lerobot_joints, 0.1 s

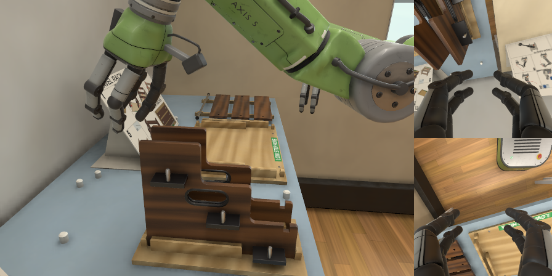R joints 30 -24 78 49 134 129 13, 423 -394 134, 0 0 -100, 0 100 0, 82, tips 18 -49 147, 18 49 147, -18 49 147, -18 -49 147. L joints 26 19 46 66 139 138 17, 617 406 317, 42 0 -91, 1 100 0, 36, tips 18 26 147, 18 -26 147, -18 -26 147, -18 26 147. Torso joints 746. Base. Camera 321 765 458, 37 -85 -38, -92 -40 0
{"right_j1.pos": 30.4, "right_j2.pos": -24.1, "right_j3.pos": 78.4, "right_j4.pos": 48.9, "right_j5.pos": 133.6, "right_j6.pos": 129.4, "right_j7.pos": 13.3, "right_grip.pos": 65, "right_thumb_x.pos": 18.4, "right_thumb_y.pos": -49.3, "right_thumb_z.pos": 146.8, "right_index_x.pos": 18.4, "right_index_y.pos": 48.6, "right_index_z.pos": 146.9, "right_middle_x.pos": -18.4, "right_middle_y.pos": 48.6, "right_middle_z.pos": 146.9, "right_ring_x.pos": -18.4, "right_ring_y.pos": -48.9, "right_ring_z.pos": 147.0, "left_j1.pos": 25.5, "left_j2.pos": 18.9, "left_j3.pos": 45.9, "left_j4.pos": 66.2, "left_j5.pos": 138.7, "left_j6.pos": 137.9, "left_j7.pos": 17.1, "left_grip.pos": 29, "left_thumb_x.pos": 18.4, "left_thumb_y.pos": 26.2, "left_thumb_z.pos": 146.9, "left_index_x.pos": 18.4, "left_index_y.pos": -26.1, "left_index_z.pos": 146.8, "left_middle_x.pos": -18.4, "left_middle_y.pos": -26.0, "left_middle_z.pos": 146.8, "left_ring_x.pos": -18.4, "left_ring_y.pos": 26.1, "left_ring_z.pos": 146.8, "t1.pos": 746.0, "forward.pos": 0.0, "left.pos": 0.0, "turn_left.pos": 0.0}

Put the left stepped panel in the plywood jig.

{"right_j1.pos": 30.8, "right_j2.pos": -23.2, "right_j3.pos": 77.9, "right_j4.pos": 48.3, "right_j5.pos": 133.9, "right_j6.pos": 129.1, "right_j7.pos": 13.0, "right_grip.pos": 65, "right_thumb_x.pos": 18.4, "right_thumb_y.pos": -48.8, "right_thumb_z.pos": 147.2, "right_index_x.pos": 18.4, "right_index_y.pos": 48.5, "right_index_z.pos": 146.9, "right_middle_x.pos": -18.4, "right_middle_y.pos": 48.5, "right_middle_z.pos": 146.9, "right_ring_x.pos": -18.4, "right_ring_y.pos": -49.5, "right_ring_z.pos": 146.9, "left_j1.pos": 25.0, "left_j2.pos": 18.7, "left_j3.pos": 46.2, "left_j4.pos": 66.3, "left_j5.pos": 138.1, "left_j6.pos": 138.1, "left_j7.pos": 17.3, "left_grip.pos": 29, "left_thumb_x.pos": 18.4, "left_thumb_y.pos": 26.4, "left_thumb_z.pos": 146.9, "left_index_x.pos": 18.4, "left_index_y.pos": -25.9, "left_index_z.pos": 147.0, "left_middle_x.pos": -18.4, "left_middle_y.pos": -25.9, "left_middle_z.pos": 147.0, "left_ring_x.pos": -18.4, "left_ring_y.pos": 26.0, "left_ring_z.pos": 147.0, "t1.pos": 746.0, "forward.pos": 4.5, "left.pos": -23.3, "turn_left.pos": 1.2}
